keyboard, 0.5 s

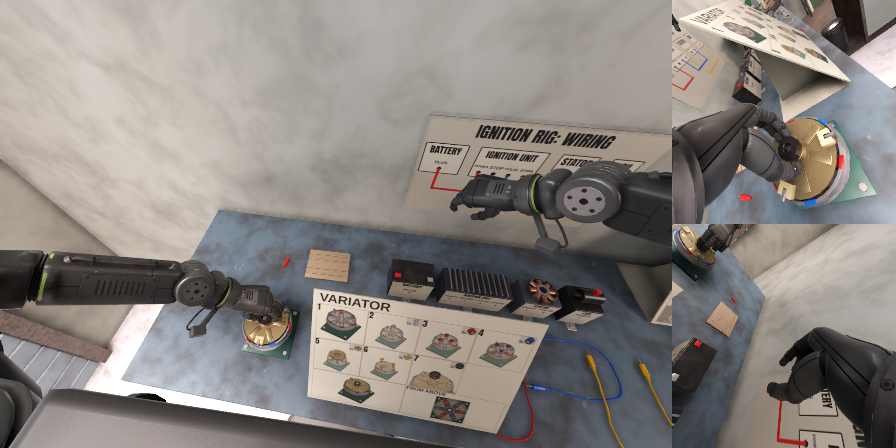R 262 408 354, 4 92 38, -89 -13 43, 16, tips 13 19 104, 13 59 106, 5 36 62, -9 34 55, -18 33 50. L -172 636 220, 0 100 0, -100 0 -8, 37, tips 12 -15 104, 20 -64 105, 5 -64 105, -8 -34 56, -18 -33 50. Base. Camera 739, 0 78 62, 100 0 0

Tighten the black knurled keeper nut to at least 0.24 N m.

L> f1 e1 x14 thumb 0 -7 0 index 0 8 0 middle 0 8 0
